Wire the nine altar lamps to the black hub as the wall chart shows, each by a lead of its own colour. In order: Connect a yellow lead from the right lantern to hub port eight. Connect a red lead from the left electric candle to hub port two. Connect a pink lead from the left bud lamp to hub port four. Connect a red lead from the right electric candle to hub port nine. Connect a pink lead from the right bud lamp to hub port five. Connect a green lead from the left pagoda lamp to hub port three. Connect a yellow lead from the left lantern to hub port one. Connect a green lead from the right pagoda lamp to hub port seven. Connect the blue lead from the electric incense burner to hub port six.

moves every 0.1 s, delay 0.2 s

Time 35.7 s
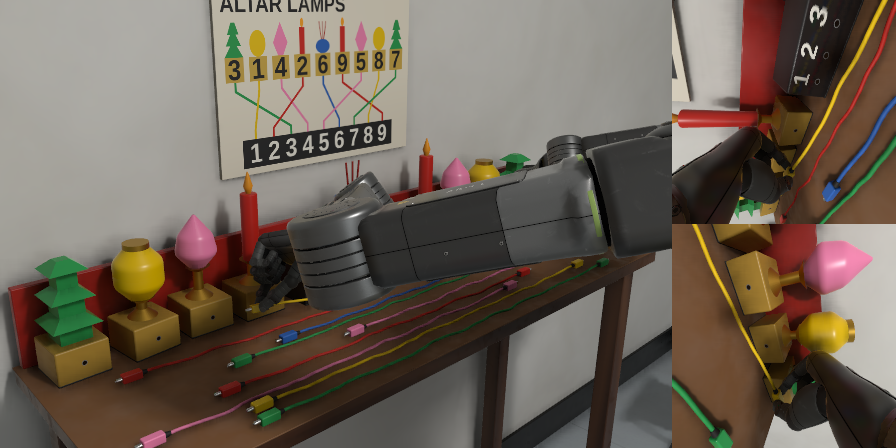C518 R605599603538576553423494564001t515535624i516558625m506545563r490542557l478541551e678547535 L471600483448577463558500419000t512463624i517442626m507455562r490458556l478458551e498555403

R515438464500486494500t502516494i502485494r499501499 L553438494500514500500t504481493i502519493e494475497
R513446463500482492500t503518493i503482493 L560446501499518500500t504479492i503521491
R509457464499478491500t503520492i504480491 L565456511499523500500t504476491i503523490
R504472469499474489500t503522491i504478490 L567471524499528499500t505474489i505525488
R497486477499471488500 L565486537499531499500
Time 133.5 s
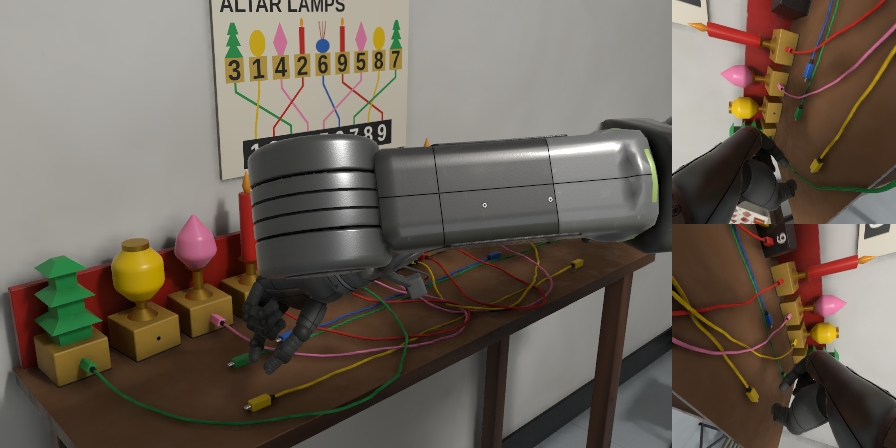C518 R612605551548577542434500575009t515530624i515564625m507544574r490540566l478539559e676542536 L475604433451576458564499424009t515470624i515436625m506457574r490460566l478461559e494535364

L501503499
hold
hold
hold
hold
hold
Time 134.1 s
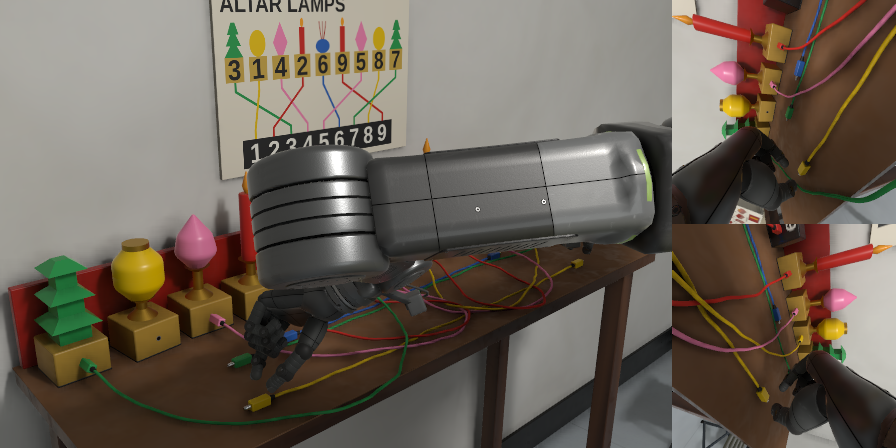C518 R612608552549577542435500576009t515530624i515564625m507544574r490540566l478539559e676543536 L475608433451576458565499424009t515470624i515436625m506457574r490460566l478461559e494537366

hold
hold
R499500500 L500500500
hold
R499500500
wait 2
R501507499e497500501 L499507501501501501500e499500503
R501515499 L498515503501503501500
R500519499 L497519503
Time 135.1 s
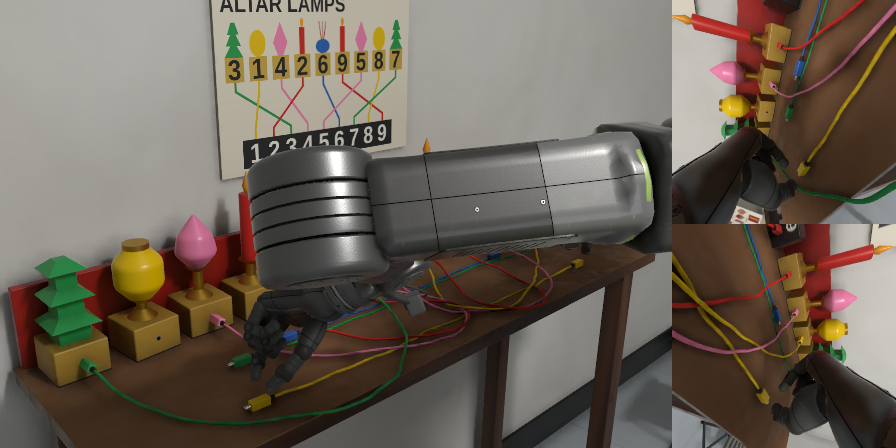C518 R612608552549577542435500576009t515530624i515564625m507544574r490540566l478539559e675543536 L475608433451576458565499424009t515470624i515436625m506457574r490460566l478461559e494537366

R500516500 L499516501
R500510499 L500510500
hold
hold
R501500500499500500500
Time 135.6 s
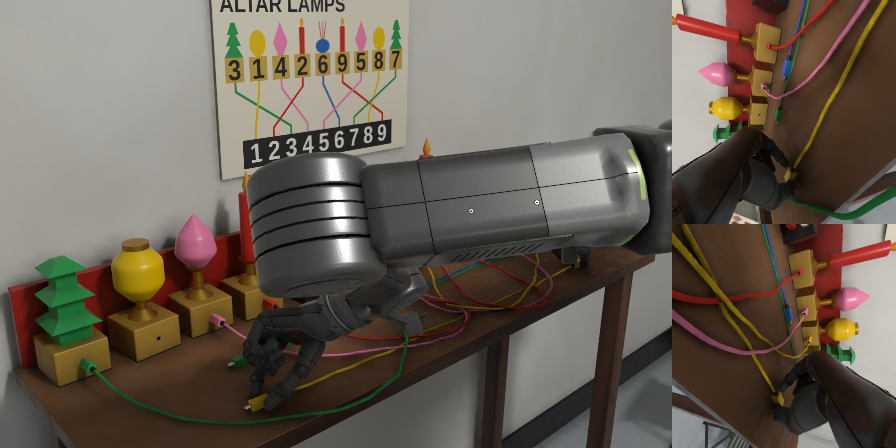C518 R612615552549576542435500576009t515530624i515564625m507544574r490540566l478539559e673546536 L474615435450576459563500423009t515470624i515436625m506457574r490460566l478461559e494539368

R501500500
hold
hold
Rt500504500i500495500 Lt500495500i500504500
R501499500
Ri501495500 Li500505500
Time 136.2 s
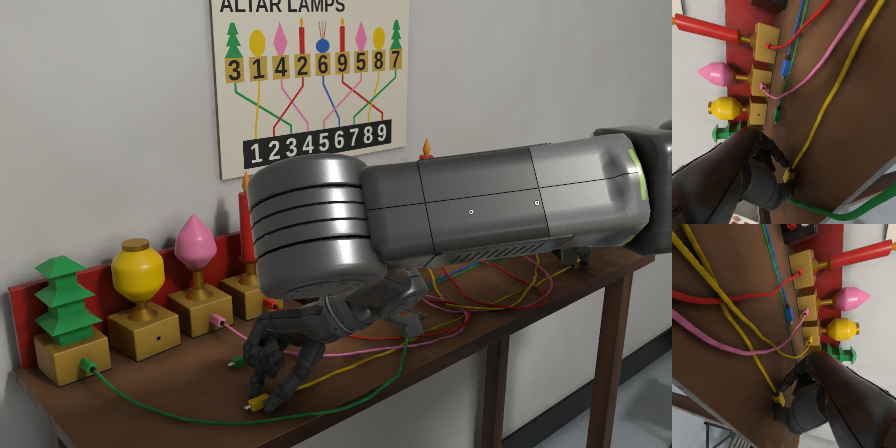C518 R612615552549577542435500576009t515530624i515564625m507544574r490540566l478539559e673546536 L474615435450576460563501422009t515470624i515436625m506457574r490460566l478461559e494539368

Rt500504500i501494500 Lt500496500i500505500
Ri501494500 Lt501496500i501505500
Rt500504500i501493499 Lt501500500i500502500
Rt501503499i501494498 Lt501493497i501508497m500500499r500500499
R501498499t501511496i502487495m500500497r500500498l501500498 L501498499t501486495i502515494m500500497r500500497l501500497
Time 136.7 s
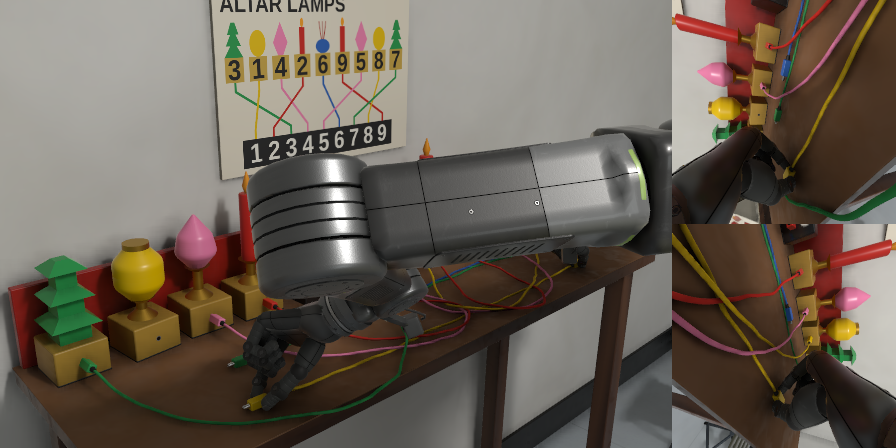C518 R612615552549577542435500576002t515534625i516559627m507544574r490540566l478539559e673546536 L474615435450576460563501422001t515465625i516441626m506457574r490460566l478461559e494539368

R502489498t503520492i504480491r500500497 L501489498t502483494i503516494
R503476497t502520492m500500497l501500497 L502476498t501490497i502509497m500500497r500500497
R503459496t501513496i501488495m500500497r500500497 L505459495t501490497m500500497r500500497l501500498
R504446493t501509497i498490496m500500497r500500497l501500498e511477500 L510446492m500500497l500500498e505480480
R504433488t503509497m500500497l500500498e513472500 L515434488500501500500m500500497r500500497l500500498e506476475
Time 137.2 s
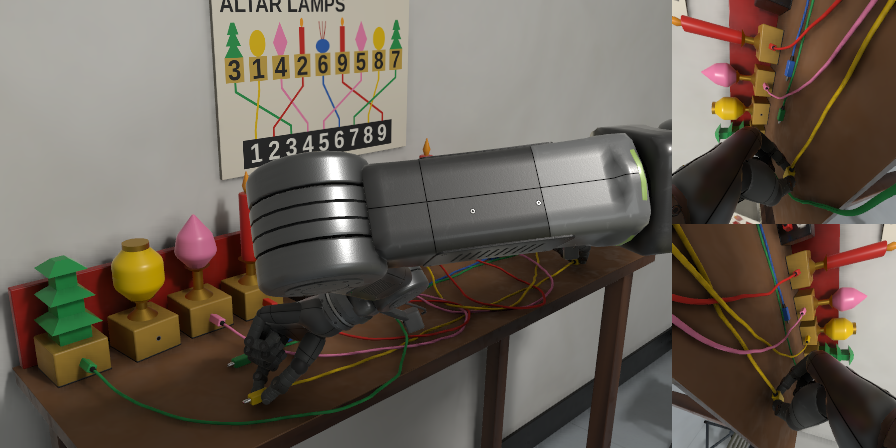C518 R612610551549577541435500576000t514536624i520557626m507544571r490540563l479539557e676543536 L475610434450576460563500422000t515464624i516442625m506456571r490460563l479461556e494537365

R504426484500498500500t503511496i502487495m500500497r500500497l500500498e509470499 L520426485499502500500t501487496i501512496m500500497r500500497l500500498e510475472
R501425478500496500500t503515495i503485494m500500497l500500498e504471499 L525425482499503500500t502485495i502514495m500500497l500499498e511478472
R493429473500494500500t502517494i503483493m500500497r500501497l500501498e491472501 L525429482498505500500t502483493i502516493m500500497r500499497l500499498
R472451463500488499500t502519493i503481492m500500497l500501498e467478507 L516451489495511500500t502481493i503519492m500500497l500499498
R451477456500480499500t502521492i503479491m500500497r500501498e446486509 L503478497493517500500t502479491i503521490
